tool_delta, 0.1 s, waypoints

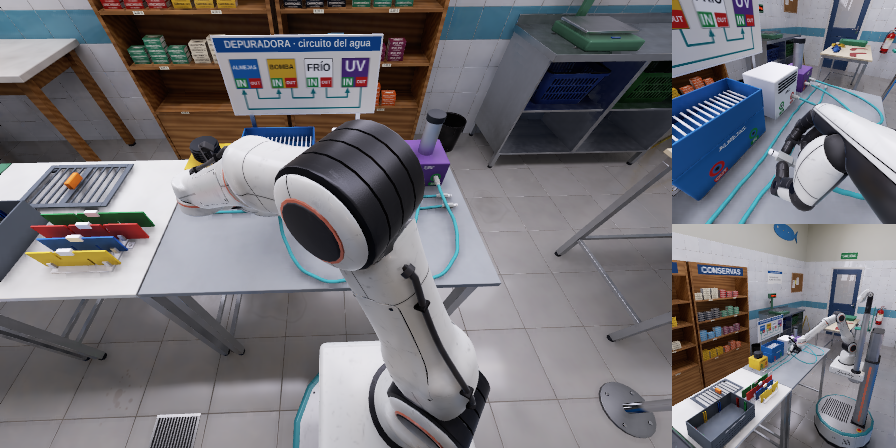R -181 586 560, -15 85 51, 96 1 26, 4, tips 24 48 154, 26 82 157, 9 64 89, -14 61 79, -31 59 72. Base. Head -2 52. Camera 688, 0 79 62, 100 0 0

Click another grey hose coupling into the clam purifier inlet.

R503534525492494511496t501510497i502490495m500499501r500500500l501499501 B500499500 E504503
